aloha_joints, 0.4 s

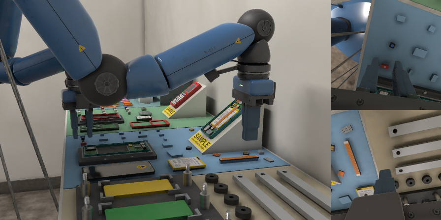R joints -2 25 89 0 -114 2, 569 -199 89, 0 0 -100, 0 -100 0, 0. L joints -39 -28 135 0 -107 -43, 217 103 30, 0 0 -100, 99 13 0, 28. Torso joints 699. Base. Camera 224 -891 314, 22 95 -22, 97 -23 0
[-0.687, -0.488, 2.356, 0.001, -1.869, -0.755, 0.30, -0.034, 0.428, 1.556, -0.001, -1.985, 0.033, 0.00, 0.699, 0.000, 0.000, 0.000]

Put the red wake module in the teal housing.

[-0.685, -0.496, 2.320, 0.002, -1.825, -0.748, 0.30, -0.034, 0.428, 1.556, -0.001, -1.985, 0.033, 0.00, 0.699, 0.000, 0.000, 0.000]
